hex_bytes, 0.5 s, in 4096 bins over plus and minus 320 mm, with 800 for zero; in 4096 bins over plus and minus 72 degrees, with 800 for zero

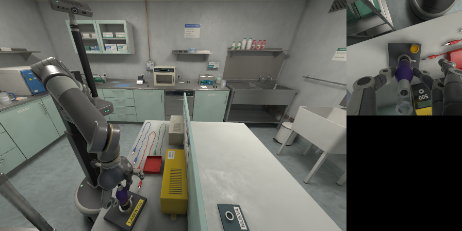R -202 504 294, 1 100 0, 37 -1 93, 37, tips 0 -32 175, 30 95 176, 0 29 178, -30 95 176. Base. Camera 1506, 0 46 89, 100 -1 0

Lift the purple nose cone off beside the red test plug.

8928DF78D812821A5FDAF800800800800800800800800800800800800800800800
